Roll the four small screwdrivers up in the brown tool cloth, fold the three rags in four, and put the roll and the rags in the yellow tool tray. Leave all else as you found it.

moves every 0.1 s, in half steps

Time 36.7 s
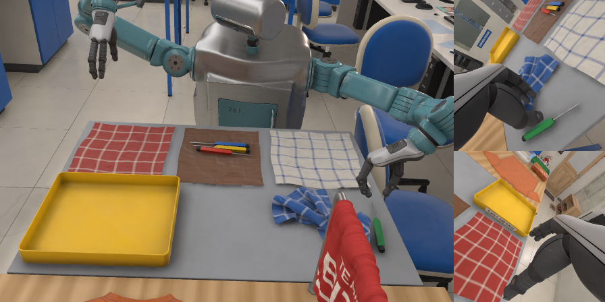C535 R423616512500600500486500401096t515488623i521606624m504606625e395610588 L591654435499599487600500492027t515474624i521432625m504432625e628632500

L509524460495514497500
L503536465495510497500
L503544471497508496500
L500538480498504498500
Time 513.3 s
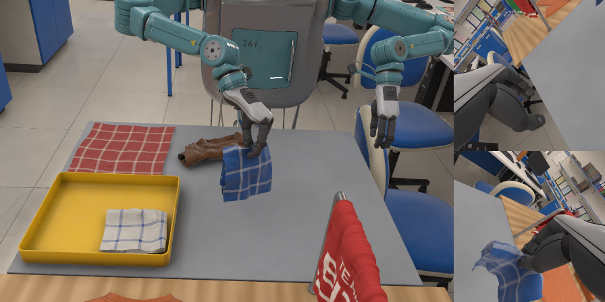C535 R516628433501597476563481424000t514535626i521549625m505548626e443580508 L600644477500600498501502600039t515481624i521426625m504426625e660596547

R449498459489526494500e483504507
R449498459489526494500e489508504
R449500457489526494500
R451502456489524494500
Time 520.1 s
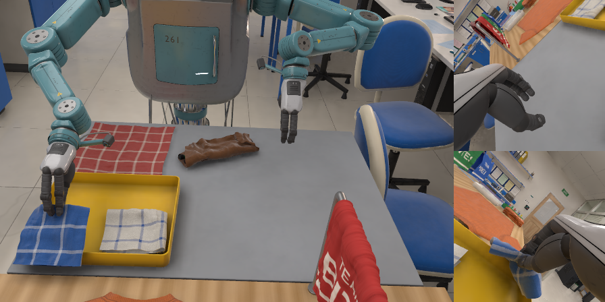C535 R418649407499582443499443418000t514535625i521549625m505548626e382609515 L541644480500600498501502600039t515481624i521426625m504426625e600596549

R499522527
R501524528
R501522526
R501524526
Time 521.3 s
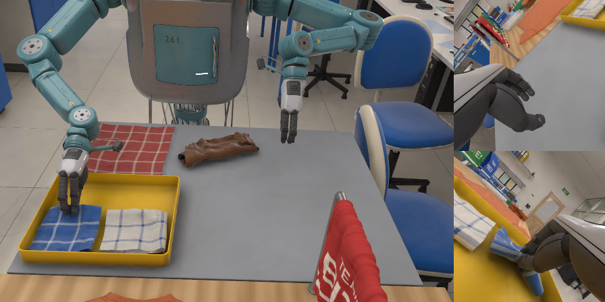C535 R419664424499582443499443418000t514535625i521549625m505548626e374618524 L541644480500600498501502600039t515481624i521426625m504426625e600596549

R501516514
R500512510
R499508506
hold
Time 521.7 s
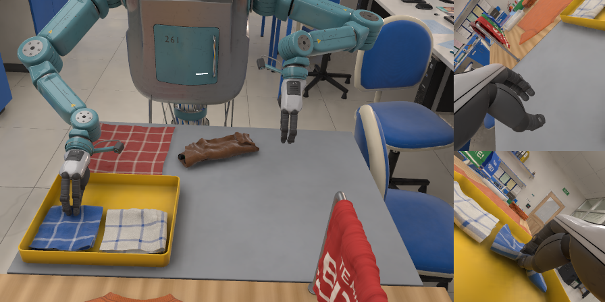C535 R418666425499582443499443418000t514535625i521549625m505548626e373619526 L541644480500600498501502600039t515481624i521426625m504426625e601596549

R500500502
hold
hold
R498500500502500500500
R500498500504500499500t502513496i500501500m500501499
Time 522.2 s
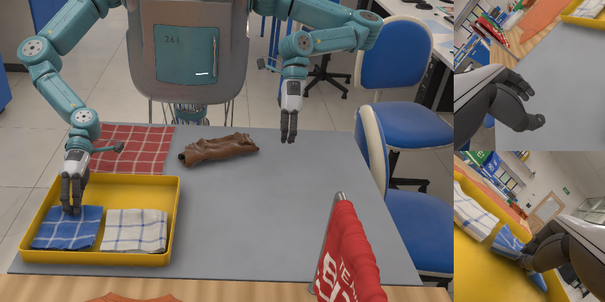C535 R418666426499583444499444417000t514535625i521549625m505548626e373619526 L541644480500600498501502600039t515481624i521426625m504426625e601596549

R500496500506500501500t501497498i500514501m499516500
R500496502510500500500t501486499i500522501m500520500
R499498504512500500500t501482499i499523499m500523500
R499498506514500499500t500487500i500515499m500514500
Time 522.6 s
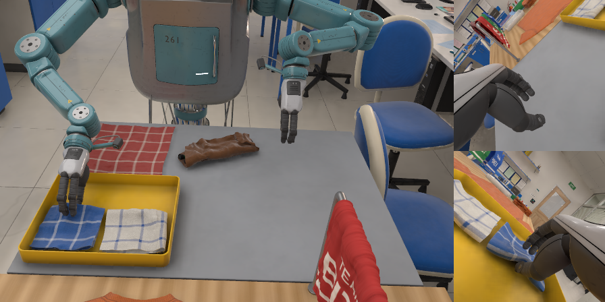C535 R418666427499587450499450413034t515522624i521571626m504571626e372617525 L541644480500600498501502600039t515481624i521426625m504426625e601596549

R501494514518500499500
R502492520522500500500i500501500
R500482522526500499500
R500474520528500499500e491452483
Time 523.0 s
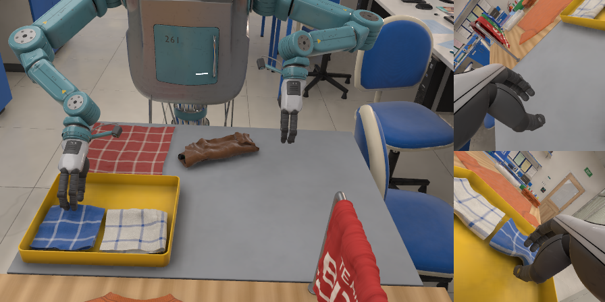C535 R418663431500594466498466406040t515519624i521574625m504575626e370611523 L541644480500600498501502600039t515481624i521426625m504426625e601596549

R502480512520500500500
hold
hold
hold
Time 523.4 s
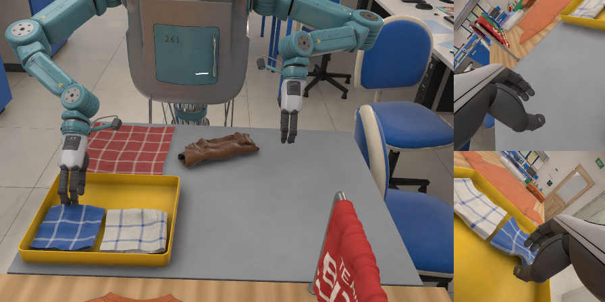C535 R419662432499596472498472404040t515519624i521574625m504575626e370606522 L541644480500600498501502600039t515481624i521426625m504426625e600596549

R500468502512500500500t500498500i500503500m500502500 L471502497502502500500t500503500i500497500m500497500
R503442507524500499500t500494500i500506500m500506500 L442504493502504500500t500506500i500494500m500494500
R507448517524498499500i500506500 L429506491502504500500
R514470528516498501500 L427508492500504500500
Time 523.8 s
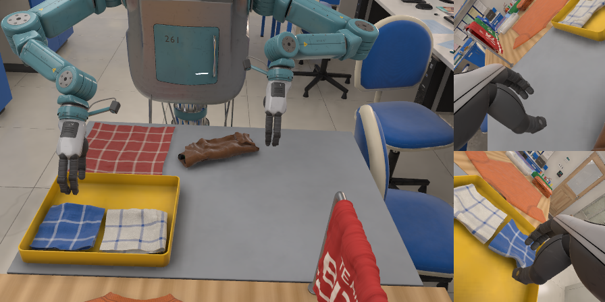C535 R420653436500599485499485401051t515514624i521580625m504580626e369600519 L529645478500600499503501600050t515486624i521421625m504420625e595601541

R517482537510498500500 L427508492500504500500
R523488546508496500500 L427508492
R526490552508494500500 L427510492500502500500
R527492556508494498500e487490507 L427510492e446518451
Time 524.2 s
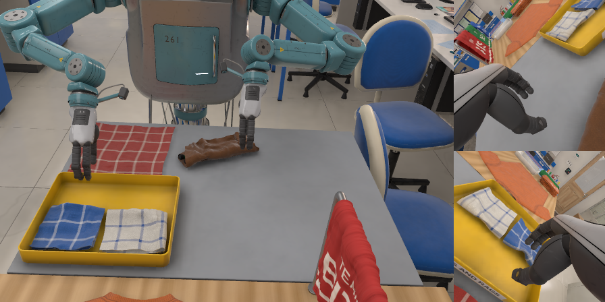C535 R424650445499600491502491400052t515513624i521580625m504580626e367598520 L515646477500600499505501600051t515486624i521420625m504420625e584607530

R525496556506496499500 L427510492500502500500
R525500556506496501500 L427512492500504500500
R525504556506496501500 L429514491
R523506555506498499500 L431514489498504500500
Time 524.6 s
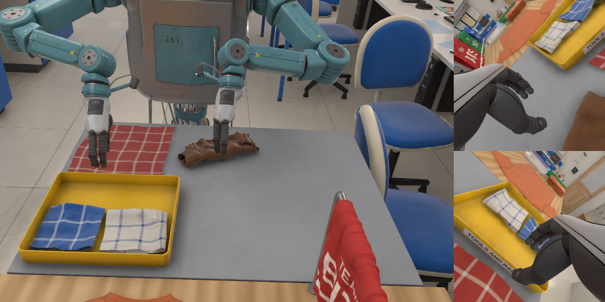C535 R430650458500600495505495400052t515513624i521580625m504580626e365598522 L498649474500600500507500600051t515486624i521420625m504420625e572611521

R522510553506498499500 L435516488
R522512549506498501500 L439516489500502500500
R519512543504498501500e500502500 L449514491500502500500e456506482
R515510536502498500500 L460512493e467502486
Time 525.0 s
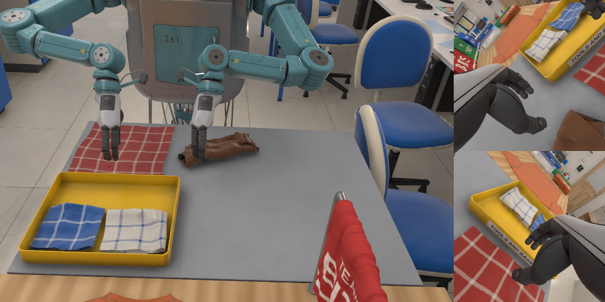C535 R434653469500600498506498400052t515513624i521580625m504580626e365599523 L486653472500600499509501600051t515486624i521420625m504420625e560614515

R509506527502498500500 L471508495500502500500
R507506517 L479506496
R504504509 L489504498
hold
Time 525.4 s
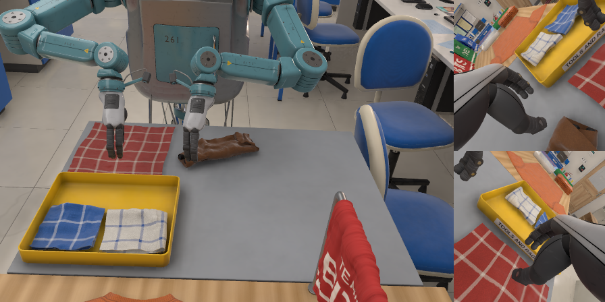C535 R435654472500600499507499400052t515513624i521580625m504580626e365600523 L482654471500600499510500600051t515486624i521420625m504420625e556614514

R500500500
hold
L500500500
hold
B497498500
B489490500
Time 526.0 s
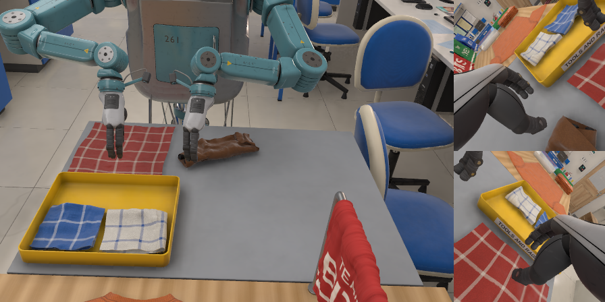C535 R435654473500600499507499400052t515513624i521580625m504580626e364600523 L482654472500600500510500600051t515486624i521420625m504420625e556615514

B479478500
B470468499
B464462499
B462461499
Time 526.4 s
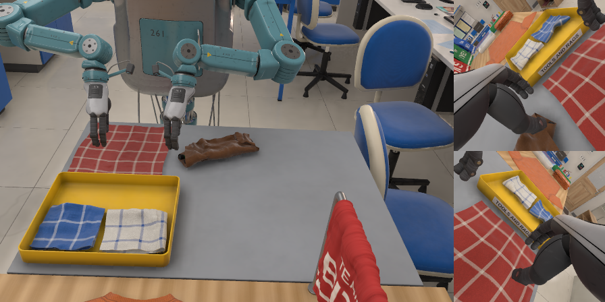C535 R420654487500600499507499400052t515513624i521580625m504580626e352600536 L467654486500600499510500599051t515486624i521420625m504420625e543615526

B465464500
B472471500
B481480500
hold
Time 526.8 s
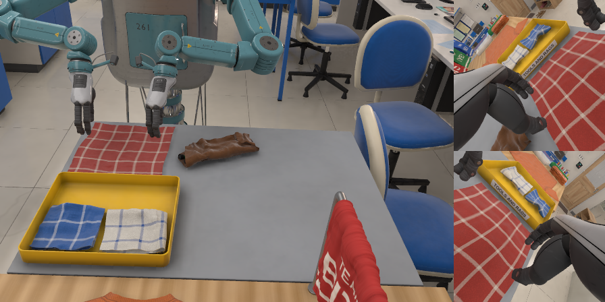C535 R408653498500600499507499400052t515513624i521580625m504580626e339600549 L455654498501600499510501599051t515486624i521420625m504420625e530615539

hold
hold
hold
hold
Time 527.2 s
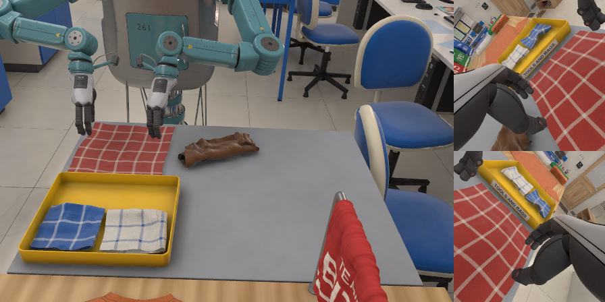C535 R409654498500600499507499400052t515513624i521580625m504580626e339600549 L456654497500600499510501599051t515486624i521420625m504420625e530615539

hold
hold
hold
hold
R498506500 L498506500
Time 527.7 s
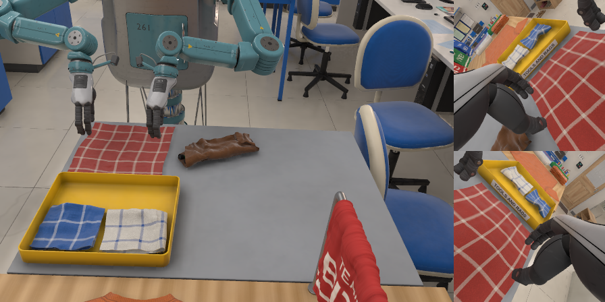C535 R409654498500600499507499400052t515513624i521580625m504580626e339600549 L456654497500600499510501599051t515486624i521420625m504420625e530615539

R496514499 L496514499
R494520499 L495520497
R494524499 L495524497500502500500
R494528499 L494528499
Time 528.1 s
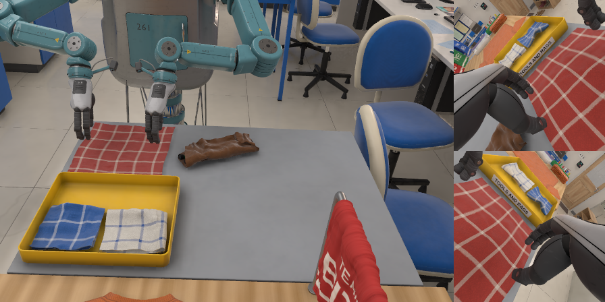C535 R408658497500600499507499400052t515513624i521580625m504580626e338602550 L455658496500600500511500599051t515486624i521420625m504420625e529616540

R496532499 L494530499
R498534500 L496532499
R498532500 L498534498
R500530500 L500532500
